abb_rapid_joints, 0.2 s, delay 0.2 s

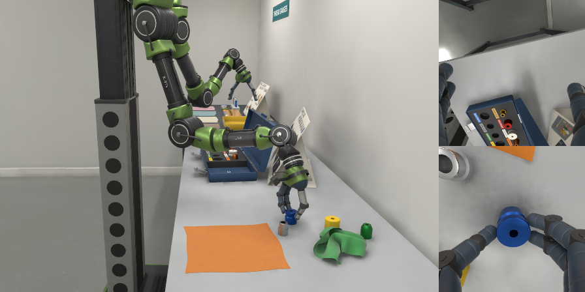R joints 24 12 87 -22 -69 -141, 532 -455 859, -2 5 -100, -50 86 5, 34, tips 0 -25 146, 12 25 146, -12 25 147. L joints 55 27 105 40 -110 131, 425 602 1088, 0 0 -100, 97 -26 0, 126, tips 0 75 145, 12 -74 147, -12 -74 147. Torso joints 689. Base. Camera 311 -1591 1351, -1 97 -24, 100 1 1
T_ROB_R: MoveAbsJ [23.7,11.9,86.8,-22.2,-68.8,-141.2], vmax, fine, tool0;
T_ROB_R: g_MoveTo 33.6;
T_ROB_R: Set_thumb [0.0,-25.3,145.9];
T_ROB_R: Set_index [11.5,25.5,146.5];
T_ROB_R: Set_middle [-11.5,25.2,146.7];
T_ROB_L: MoveAbsJ [55.4,26.7,105.0,39.9,-110.3,131.3], vmax, fine, tool0;
T_ROB_L: g_MoveTo 126.1;
T_ROB_L: Set_thumb [0.0,75.2,145.4];
T_ROB_L: Set_index [11.5,-74.1,146.5];
T_ROB_L: Set_middle [-11.5,-74.1,146.5];
Set_torso [689.1];
Set_base [0.0,0.0,0.0];

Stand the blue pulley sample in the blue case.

T_ROB_R: g_MoveTo 15.2;
T_ROB_R: Set_thumb [0.0,-11.1,141.3];
T_ROB_R: Set_index [11.5,16.2,144.0];
T_ROB_R: Set_middle [-11.5,15.5,144.1];
Set_base [-0.1,-0.1,0.0];
